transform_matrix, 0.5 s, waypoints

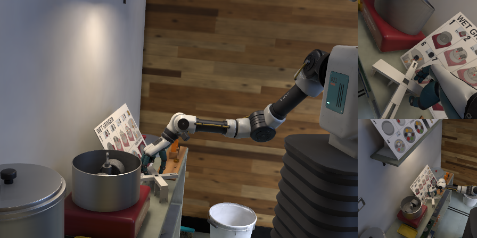R 506 -449 71, 0 0 -100, 98 18 0, 44, tips 15 17 125, 24 76 125, 6 77 125, -10 40 66, -21 39 59. Base. Camera 763 957 692, -23 -94 -27, -97 21 8
matrix: -0.176 0.984 -0.002 0.506 0.984 0.176 0.001 -0.449 0.001 -0.002 -1.000 0.071; gripper: 0.044; thumb: 0.015 0.017 0.125; index: 0.024 0.076 0.125; middle: 0.006 0.077 0.125; ring: -0.010 0.040 0.066; little: -0.021 0.039 0.059
base: 0.000 0.000 0.000

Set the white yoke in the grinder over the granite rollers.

matrix: -0.175 0.984 0.003 0.506 0.984 0.175 0.006 -0.449 0.006 0.004 -1.000 0.069; thumb: 0.015 0.017 0.124; little: -0.022 0.039 0.058
base: 0.000 0.000 -0.001
